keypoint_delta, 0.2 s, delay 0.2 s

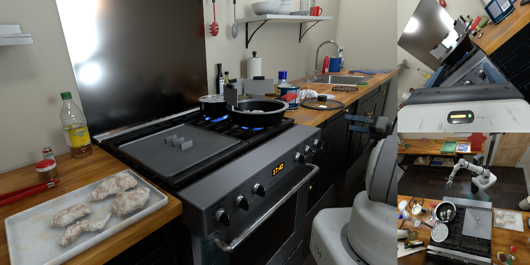R 591 343 910, -68 0 73, 57 64 52, 94. Base. Camera 1331, -2 35 94, 100 7 0

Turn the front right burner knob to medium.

done
